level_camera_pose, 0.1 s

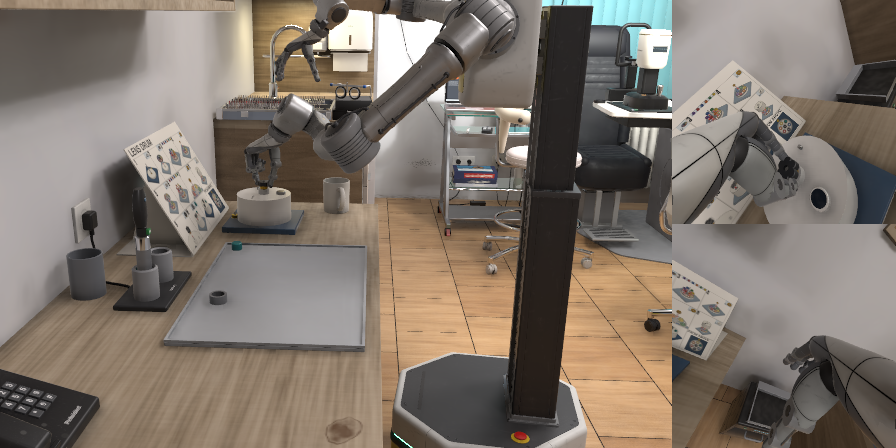R -117 195 2150, 0 100 0, -96 0 27, 104, tips 9 -10 133, 25 112 135, 7 113 135, -11 113 131. L -199 449 1832, -3 100 0, 87 3 -49, 14, tips 15 -27 134, 16 -69 135, 7 -47 74, -10 -44 66. Base. Camera 574, 0 30 95, 100 -1 0
R471549787500600500404500527104t500500500i500500500m500500500r500500500 L450612708497600500587503451014t500500500i500500500m500500500r500500500 B500500500

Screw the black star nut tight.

L450612708499600502553503415000t500490498i502513496m500500497r500500497
